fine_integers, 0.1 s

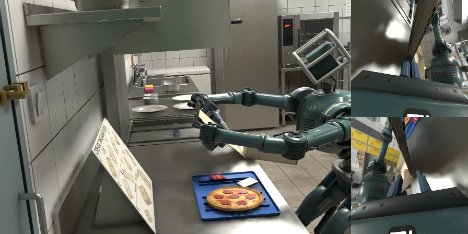R 503 -171 107, -31 88 -36, 71 -3 -70, 38. L 515 129 106, -38 -86 -36, -73 3 69, 2. Base. Camera 768 1796 575, -4 -98 -21, -100 5 -7
50326,-17112,10689,-16794,-9890,-2535,3811,51538,12941,10592,16226,-10641,2199,198,0,0,0

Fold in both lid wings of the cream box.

50397,-16194,10692,-16785,-9951,-2615,3411,51546,12922,10606,16225,-10653,2222,14,0,-3,-3
